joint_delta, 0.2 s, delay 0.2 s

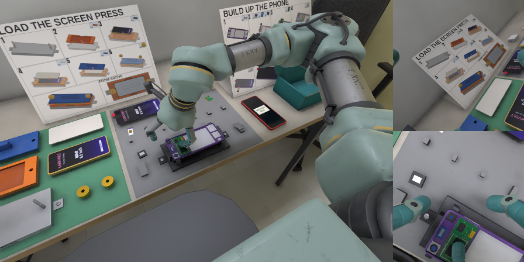R joints 96 43 -94 131 -131 91 -27, 441 -128 868, 30 17 -94, 3 -98 -17, 74, tips 0 -45 146, 39 22 146, -39 23 146. L joints 22 83 -19 126 -75 11 -115, 503 277 1046, 75 -66 -6, -66 -75 -1, 142, tips 0 82 147, 71 -41 147, -71 -41 147. Torso joints 251. Base. Head -27 49. Camera 94 -34 1284, 58 -30 -76, -45 -89 0

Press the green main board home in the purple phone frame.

R485501492499484491504500t500501500i499500500m500500500 L505497497498495504501500 B500500500
